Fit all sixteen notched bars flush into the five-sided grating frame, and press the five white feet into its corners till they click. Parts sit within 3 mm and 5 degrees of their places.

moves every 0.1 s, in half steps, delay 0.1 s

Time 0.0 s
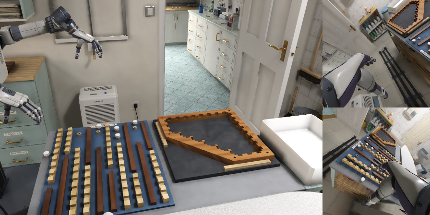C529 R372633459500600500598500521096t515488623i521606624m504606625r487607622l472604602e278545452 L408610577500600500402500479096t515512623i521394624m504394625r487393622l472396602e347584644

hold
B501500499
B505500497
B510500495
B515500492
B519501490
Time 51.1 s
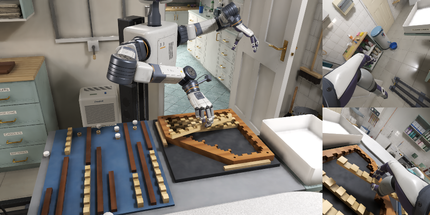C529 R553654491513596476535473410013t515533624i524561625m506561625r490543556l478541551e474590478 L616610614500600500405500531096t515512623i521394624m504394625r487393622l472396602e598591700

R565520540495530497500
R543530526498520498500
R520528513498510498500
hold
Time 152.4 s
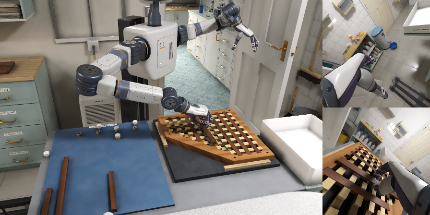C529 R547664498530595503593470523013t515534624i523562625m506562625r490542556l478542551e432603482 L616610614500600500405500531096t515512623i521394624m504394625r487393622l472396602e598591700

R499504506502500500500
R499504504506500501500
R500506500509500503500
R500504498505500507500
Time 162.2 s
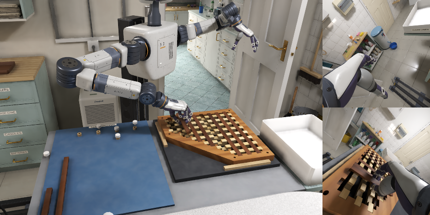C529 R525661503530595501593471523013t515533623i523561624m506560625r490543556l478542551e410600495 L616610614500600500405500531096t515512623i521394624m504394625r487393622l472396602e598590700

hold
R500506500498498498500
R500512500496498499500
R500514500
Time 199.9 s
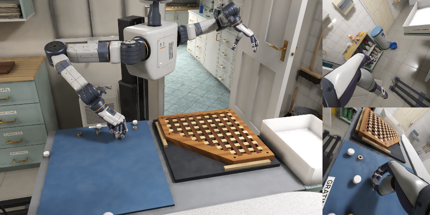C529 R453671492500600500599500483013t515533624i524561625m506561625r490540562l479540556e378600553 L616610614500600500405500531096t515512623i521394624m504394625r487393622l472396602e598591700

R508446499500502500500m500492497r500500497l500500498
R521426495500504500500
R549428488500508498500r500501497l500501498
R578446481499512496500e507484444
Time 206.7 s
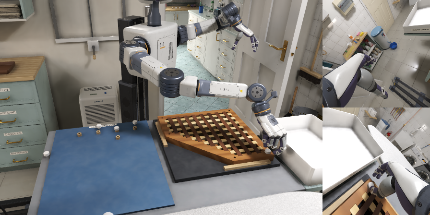C529 R608661454499600500558500418031t515524624i524569625m507570625r490541565l478540558e513610494 L616610614500600500405500531096t515512623i521394624m504394625r487393622l472396602e598591700

R508518489l501500501
R501518496r500499501
R500522498
R499526496
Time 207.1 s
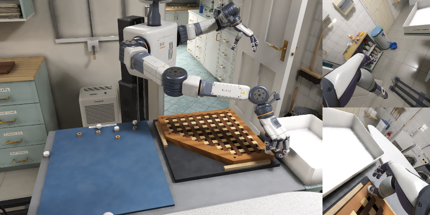C529 R609662453500600500558500418032t515523624i524569625m507570625r490540566l479539559e515610495 L615609615501600499405501531096t515512623i521394624m504394625r487393622l472396602e598591700

R501526496t501501500
hold
Rt501502501
hold
Rt502503501
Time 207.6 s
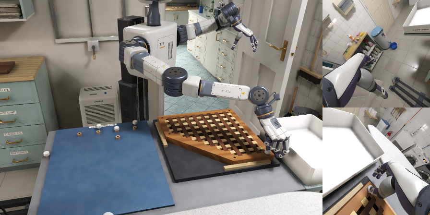C529 R609662453500600501558501418032t514523624i524569625m507570625r490540566l479539559e516610496 L615610615501600499405501531096t515512623i521394624m504394625r487393622l472396602e598591700

R499526496498500500500
hold
hold
R501504496t502502500i500501500
R495484497498498500500e486486486
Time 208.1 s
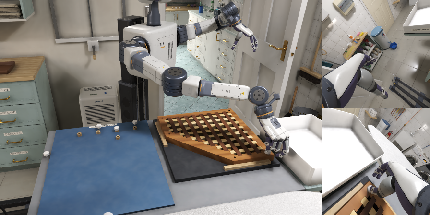C529 R609662453500600501558501418031t514524625i524569625m507570625r490540566l479539559e515610495 L615610615501600499405501531096t515512623i521394624m504394625r487393622l472396602e598591700

R473464510498488500500t502500500e445478460
R440452528498476498500t500499500e407480436
R412462542500466498500t499498500e380492432 L494496503500500500500
R400480546500462500500e369496442
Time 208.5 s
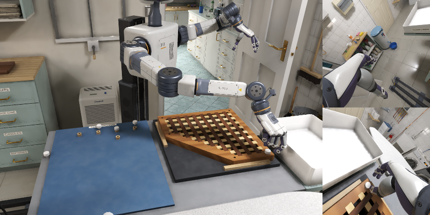C529 R602655456500600499567500425031t516525625i524570625m507570625r490540566l479539559e499607485 L616610614500600500405500531096t515512623i521394624m504394625r487393622l472396602e598591700

R398496549500460502500 L500502498
R401502550502458502500
R401498550502458502500
R397500551502458502500
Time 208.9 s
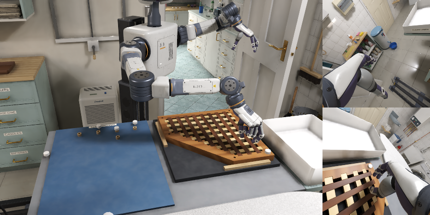C529 R581654466500600499585500447032t515523625i524570625m507570625r490540566l479539559e474608478 L616610614500600500405500531096t515512623i521394624m504394625r487393622l472396602e598591700

R397498551502460500500
R396500549502458500500e389490501
R400502548502458502500e396488508
R401500550502458502500e399486514
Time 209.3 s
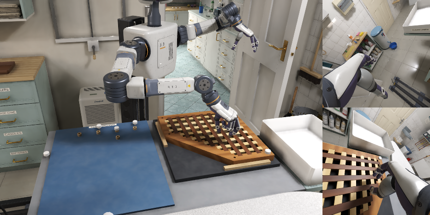C529 R561654476500600499596500473032t515523625i524570625m507570625r490540566l479539559e452606477 L616610614500600500405500531096t515512623i521394624m504394625r487393622l472396602e598591700

R399500551502458502500
R397500551500458500500
R399500551500460500500
R398500549502460502500
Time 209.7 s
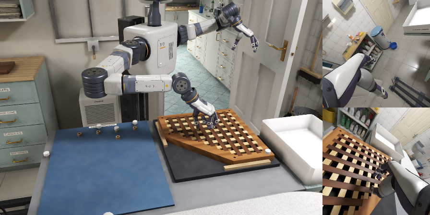C529 R540654486500600499600500501032t515523625i524570625m507570625r490540566l479539559e432604482 L616610614500600500405500531096t515512623i521394624m504394625r487393622l472396602e598591700

R398500549502458502500
R399500551502458502500
R399500551502458500500
R397500551500458500500
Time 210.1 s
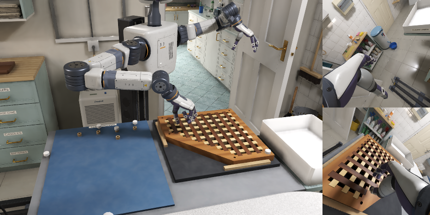C529 R522654494500600500597500526032t515523625i524570625m507570625r490540566l479539559e418601489 L616610614500600500405500531096t515512623i521394624m504394625r487393622l472396602e598591700

R397500551500458502500e426482558
R399500551500458502500
R400500548502458502500
R398502549502458502500
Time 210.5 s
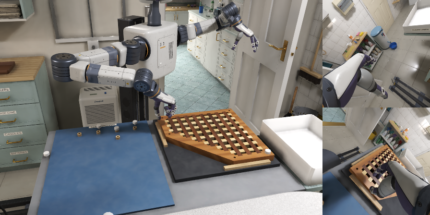C529 R502654504500600499585500552032t515523625i524570625m507570625r490540566l479539559e403596501 L616610614500600500405500531096t515512623i521394624m504394625r487393622l472396602e598591700

R399504551502458502500
R399508551500458502500
R406524545500462502500
R421540539502468502500e470488553
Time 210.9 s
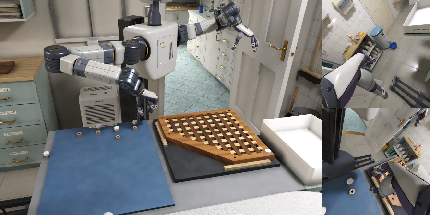C529 R479655516500600499564501577032t515523625i524570625m507570625r490540566l479539559e389592520 L616610614500600500405500531096t515512623i521394624m504394625r487393622l472396602e598591700

R447548525502478502500e484496529
R472546513500488502500
R490528504
R498510500500498500500
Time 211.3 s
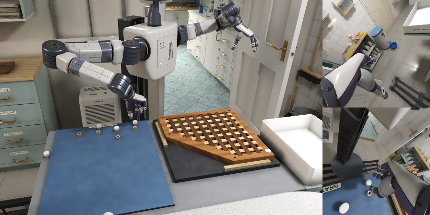C529 R469664520500600500554500584032t515523625i524570625m507570625r490540566l479539559e387591523 L616610614500600500405500531096t515512623i521394624m504394625r487393622l472396602e598591700

hold
hold
hold
R500514502
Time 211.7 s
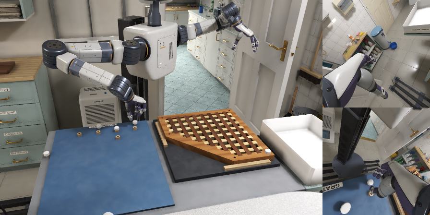C529 R469665520500600500553500585032t515523625i524570625m507570625r490540566l479539559e387591523 L616610614500600500405500531096t515512623i521394624m504394625r487393622l472396602e598591700

R501526504
R501532504
R500530500t500507500i500494500m500495501
R500520500t500512500i500488500m500489501
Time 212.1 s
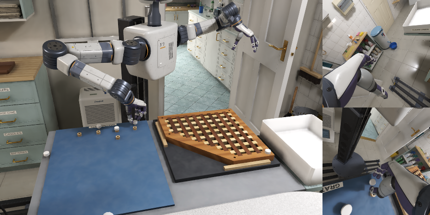C529 R469670521500600500553500585030t515524625i524569625m507569625r490540566l479539559e389591521 L616610614500600500405500531096t515512623i521394624m504394625r487393622l472396602e598591700

R500510500t500506499i500491500m500492500
Rt500507498i499497499m499497498r500500499
Rt501512496i498496498m499497497r500500497l500500498
Rt502519494i498494497m499494497
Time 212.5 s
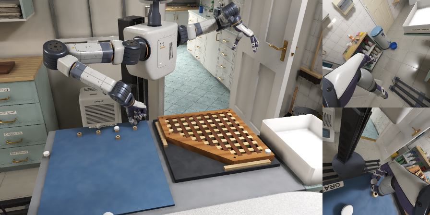C529 R469672521500600500553500585015t515532624i524562625m506563624r490540565l479539559e389591520 L616610614500600500405500531096t515512623i521394624m504394625r487393622l472396602e598591700

Ri499492498m500493498r500500497l501500497
Rt501515496r500500497
R500490500i499491497l501501498
R500470500r500500497l500500498
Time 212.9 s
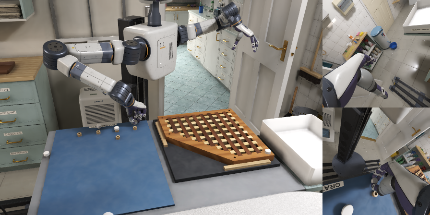C529 R469671521500600500553500585013t515534624i524562625m506563625r490540562l479540556e389591520 L616610614500600500405500531096t515512623i521394624m504394625r487393622l472396602e598591700

R508446501502502500500l500500498
R521426503502504500500t502515495r500501497l500500498
R545428505504508497500
R576446508503514495500r500501498l500501498
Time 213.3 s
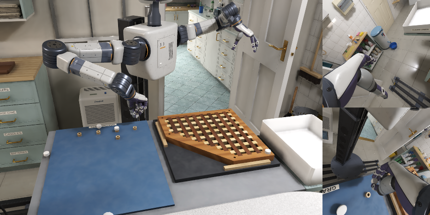C529 R472660521500600500555500584013t514534624i524561625m506562625r490540559l479540554e388591522 L616610614500600500405500531096t515512623i521394624m504394625r487393622l472396602e598591700

R601468510505518495500
R611486511507522495500r500501498l500501498
R611496511507522493500
R611500513505522491500
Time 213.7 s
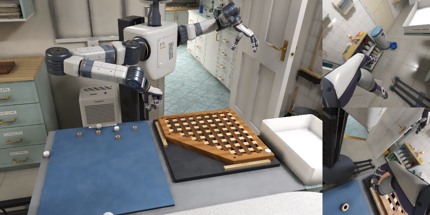C529 R495654524504600505567494574013t514534624i524561625m506562625r490542556l478541551e399595505 L616610614500600500405500531096t515512623i521394624m504394625r487393622l472396602e598591700

R610500515505522491500r500502499
R612500517505522493500
R612500517505522493500
R614502516505522491500
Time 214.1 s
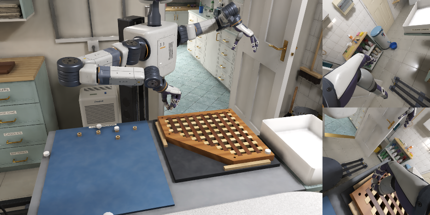C529 R518654527509599507577489563013t514534624i524561625m506562625r490543556l478541551e417601490 L616610614500600500405500531096t515512623i521394624m504394625r487393622l472396602e598591700

R612502519505522491500
R611500521505522491500e608522454
R611500521505524491500
R611500521502524489500
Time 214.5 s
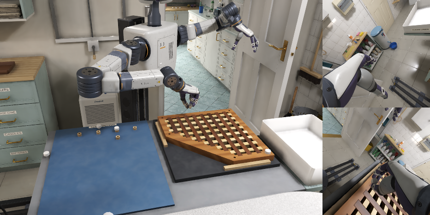C529 R540654531515598509585483550013t514534624i524561625m506562625r490543556l478541551e439606480 L616610614500600500405500531096t515512623i521394624m504394625r487393622l472396602e598591700

R613502523503522491500
R613500523503522491500
R611502523503522491500
R611504525502524489500
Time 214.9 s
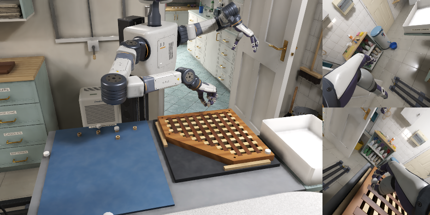C529 R560654535520598509590478538013t514534624i524561625m506562625r490543556l478541551e456610477 L616610614500600500405500531096t515512623i521394624m504394625r487393622l472396602e598591700

R605508524502522489500
R597518523503520491500
R576528516501516494500
R546536509501510496500
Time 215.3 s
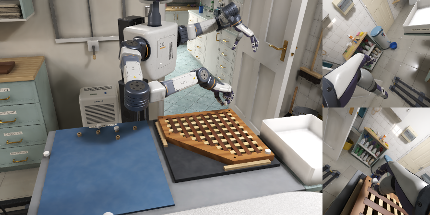C529 R582657541527596507593472523013t514534624i524561625m506562625r490543556l478541551e481620481 L616610614500600500405500531096t515512623i521394624m504394625r487393622l472396602e598591700

R521532503499506496500e516520510
Rt503515495l500501500e505508503
hold
hold
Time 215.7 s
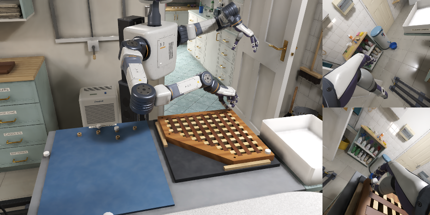C529 R585661541529596507593470521013t515534624i524562625m506562625r490543556l478542551e483622482 L616610614500600500405500531096t515512623i521394624m504394625r487393622l472396602e598591700

hold
R500502500
R498506498
R498510498500500498500
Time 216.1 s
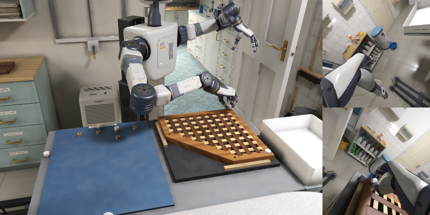C529 R585661541529596506593470521013t515534624i524562625m506562625r490543556l478542551e483622482 L616610614500600500405500531096t515512623i521394624m504394625r487393622l472396602e598591700

R498512498
R500510500500500498500
R500510500
R498506500
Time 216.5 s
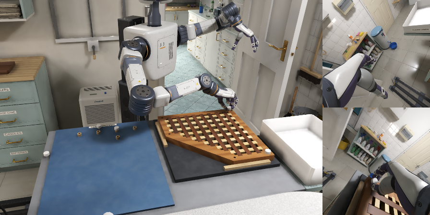C529 R585663541530595506593469521013t515534624i524562625m506562625r490543556l478542551e482624482 L616610614500600500405500531096t515512623i521394624m504394625r487393622l472396602e598591700

R496504499
R498504498499500506500
R500504500498500512500
R506502501494500523500
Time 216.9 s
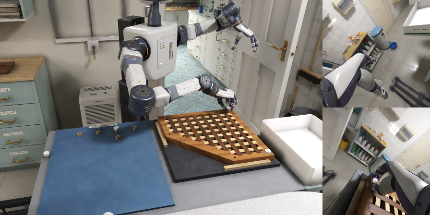C529 R584664541527596506594473521013t515534624i524562625m506562625r490543556l478542551e483623482 L616610614500600500405500531096t515512623i521394624m504394625r487393622l472396602e598591700

R511502502491500534500
R512504502492500536500
R512506502493500532500
R508504501497500519500
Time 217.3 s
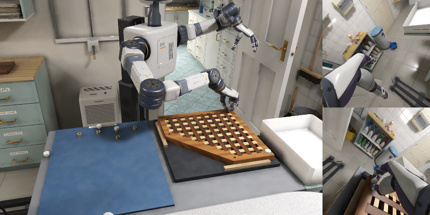C529 R586664541505600500597496522013t515534624i524562625m506562625r490543556l478542551e494616484 L616610614500600500405500531096t515512623i521394624m504394625r487393622l472396602e598591700

hold
hold
Rt502511496i498493498m500495498
Rt500504499i499498499m500498499
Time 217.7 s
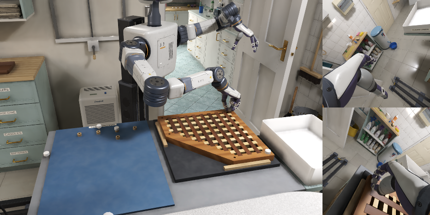C529 R586665541501600500597499522013t515534624i524562625m506562625r490543556l478542551e496616485 L616610614500600500405500531096t515512623i521394624m504394625r487393622l472396602e598591700

Rt500499500i500501500m500501500
Rt500497500i501503500m500503500
Rt500495500i500505500m500505500
Rt500490500i500508500m500508500r500498504l501498502
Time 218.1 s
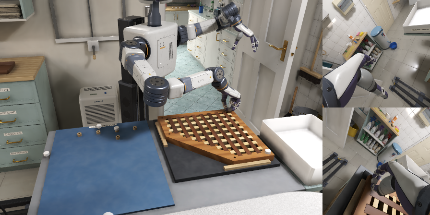C529 R586665541502600500597499522019t515532624i524565625m506565625r490543556l478542551e496616485 L616610614500600500405500531096t515512623i521394624m504394625r487393622l472396602e598591700

Rt500489500i499505500m500504500l501497504
Rt499490500i500502500r500498507l500498504
R500498500t499492500r500500504l500499503
R500486500t499495501r500500502
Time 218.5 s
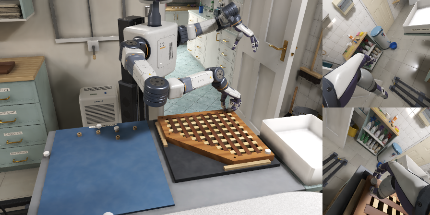C529 R586665541502600500597499522033t515523624i524570625m506570625r490541561l478540555e496616485 L616610614500600500405500531096t515512623i521394624m504394625r487393622l472396602e598591700

R502474502t500498501r500500502l501500502
R517476505500500500500t500503500
R532488507500500502500t500505500l500500502
R533502507r500500502l500500502
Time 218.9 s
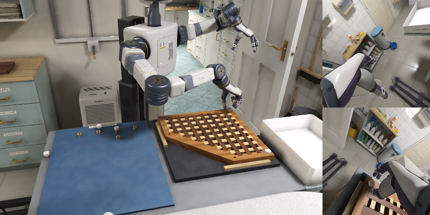C529 R588661542501600500597499522035t515520624i524570625m506570625r490541564l479539557e497614485 L616610614500600500405500531096t515512623i521394624m504394625r487393622l472396602e598591700

R527512506500500502500
R515518504t500501500l500500502e515498508
R504520501r500499501e507504505
R500524498t501504500e500508502
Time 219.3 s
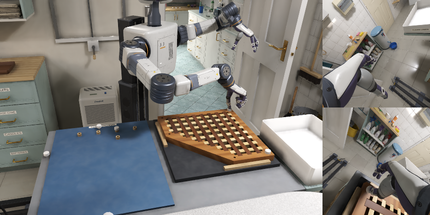C529 R592662543500600500597500522034t514521624i524570625m506570625r490541566l478539559e502613488 L615609614500600500405500531096t515512623i521394624m504394625r487393622l472396602e598591700

R500526498e496512501
R502526498t502505500e496514501
R502526498500500500500
Rt502506499
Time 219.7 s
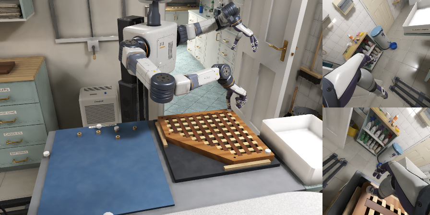C529 R592662543499600500597501522034t514521624i524570625m506570625r490540566l478539560e503614488 L615610614500600500405500531096t515512623i521394624m504394625r487393622l472396602e598591700

Rt502507499
hold
Rt502508500
hold
R502514498t501506500i499499500m500499500
R502496498t501503500i500500501m500501500
R488476488
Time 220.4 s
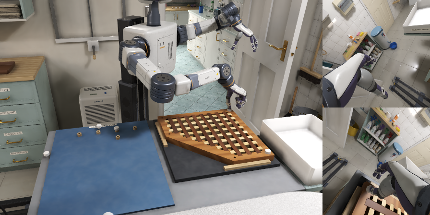C529 R592662543499600500597502522031t515523624i524570625m506569625r490540566l478539560e503613488 L615610614500600500405500531096t515512623i521394624m504394625r487393622l472396602e598591700

R465456471i500501500
R440456451t500499500
R421472438
R412488429e395486466
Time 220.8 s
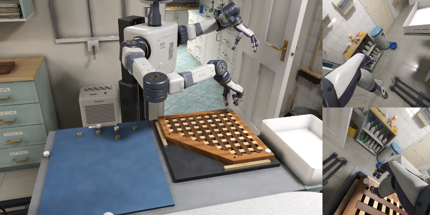C529 R584655536500600500597500522032t515524624i524570625m506571625r490540566l478539560e495611484 L616610614500600500405500531096t515512623i521394624m504394625r487393622l472396602e598591700

R412498429e388484471
R410500431
R407500436
R403500438
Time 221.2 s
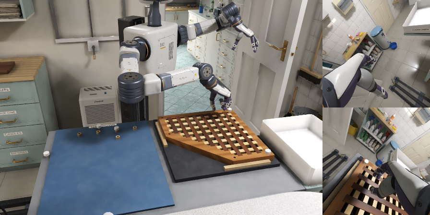C529 R566654522500600500597500522032t515523624i524571625m506571625r490540566l478539560e472608477 L616610614500600500405500531096t515512623i521394624m504394625r487393622l472396602e598591700

R402502443
R401500449
R397500454
R396500460
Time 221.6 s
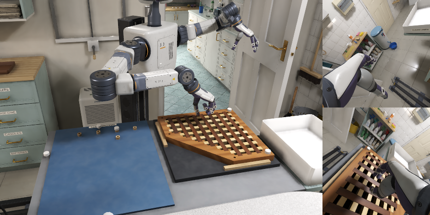C529 R543654509501600500597499522033t515523624i524571625m506571625r490540566l478539560e441606479 L616610614500600500405500531096t515512623i521394624m504394625r487393622l472396602e598591700

R393500462
R391500467
R390502473
R389500479500500502500
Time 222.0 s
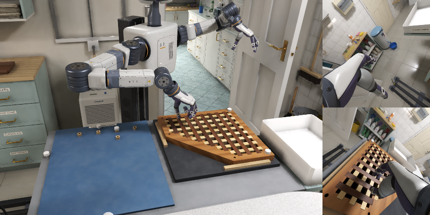C529 R521654502501600500598499522033t515523624i524571625m506571625r490540566l478539560e416600490 L616610614500600500405500531096t515512623i521394624m504394625r487393622l472396602e598591700

R386502486
R387500490e401474593
R386500496e411480601
R389500501e418484608
